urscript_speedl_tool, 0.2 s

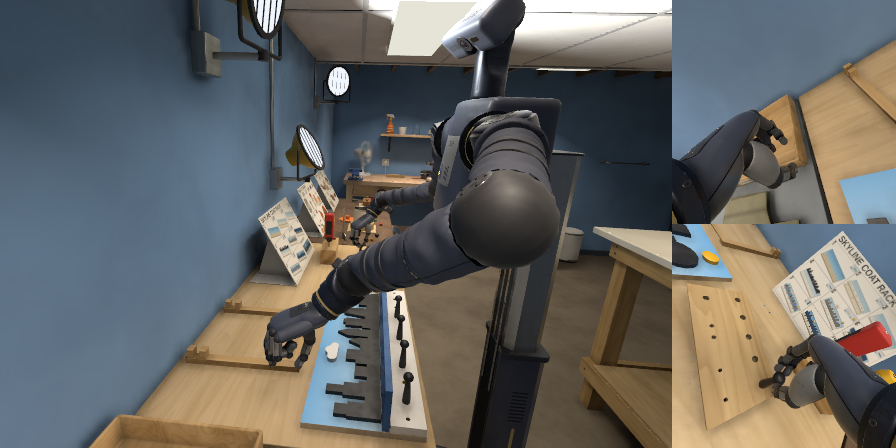R 129 512 1505, 0 100 0, -91 0 -41, 17, tips 15 28 125, 24 59 126, 6 61 125, -10 40 66, -21 39 60. L -80 431 570, -11 99 -1, 99 11 9, 19, tips 15 -23 124, 16 -70 125, 6 -43 74, -10 -40 66, -22 -39 60. Base. Camera 614, 1 27 96, 100 -4 0

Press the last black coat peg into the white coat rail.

speedl(in_tool([0.000, 0.000, 0.000, 0.00, 0.00, 0.00]), a=5) # right
rq_move(255) # right
set_thumb([0.004, 0.049, -0.015]) # right
set_index([-0.004, -0.019, -0.004]) # right
set_middle([0.000, -0.021, -0.009]) # right
set_ring([0.000, 0.001, -0.014]) # right
set_little([-0.001, 0.000, -0.010]) # right
speedl(in_tool([0.000, 0.000, 0.000, 0.00, 0.00, 0.00]), a=5) # left
rq_move(204) # left
set_thumb([0.000, 0.000, 0.000]) # left
set_index([0.000, 0.000, 0.000]) # left
set_middle([0.000, 0.000, 0.000]) # left
set_ring([0.000, 0.000, 0.000]) # left
set_little([0.000, 0.000, 0.000]) # left
set_base([0.000, 0.000, 0.00])
